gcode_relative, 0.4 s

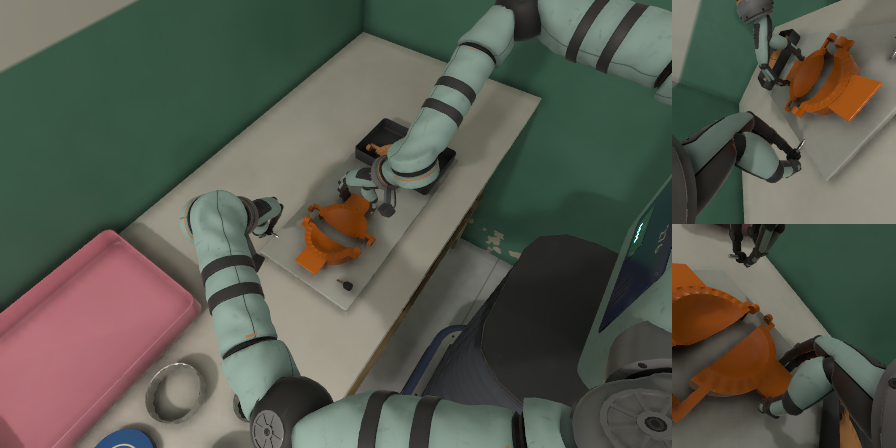R 506 -38 38, 0 -1 -100, 100 2 0, 50, tips 13 7 105, 18 70 105, 3 70 106. L 603 132 67, 23 0 -97, -1 100 -1, 5, tips 13 -26 104, 13 -49 106, 6 -38 52. Base. Camera 251 357 678, 34 -42 -84, -81 -59 -3

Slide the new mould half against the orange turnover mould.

T1 G91 G1 X1.8 Y11.1 Z0.8 A0.0 B0.1 C1.8 S48.4
T1 M100 (middle) 0.0 -0.4 -0.9
T2 G91 G1 X0.0 Y0.0 Z0.0 A0.0 B0.0 C0.0 S0.0
